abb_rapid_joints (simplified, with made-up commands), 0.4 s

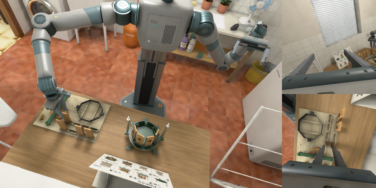R joints 73 73 -94 95 -94 69 -58, 527 -530 194, 1 5 -100, 99 -17 0, 34. L joints -11 37 85 143 -65 82 -16, 322 431 606, 87 -49 -7, -49 -86 -16, 128. Torso joints 882. Base. Camera 1039 -125 1148, -60 4 -80, -7 99 11
T_ROB_R: MoveAbsJ [73.1,73.0,-93.9,95.0,-94.2,68.6,-58.1], v10, fine, tool0;
T_ROB_R: g_MoveTo 34.0;
T_ROB_L: MoveAbsJ [-10.6,36.7,85.1,142.7,-64.5,82.4,-16.3], v10, fine, tool0;
T_ROB_L: g_MoveTo 128.0;
Set_torso [882.0];
Set_base [0.0,0.0,0.0];

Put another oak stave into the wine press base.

T_ROB_R: MoveAbsJ [70.6,74.8,-95.2,97.2,-98.5,66.5,-54.3], v100, fine, tool0;
T_ROB_L: MoveAbsJ [-10.5,36.7,85.0,142.7,-64.6,82.4,-16.3], v10, fine, tool0;
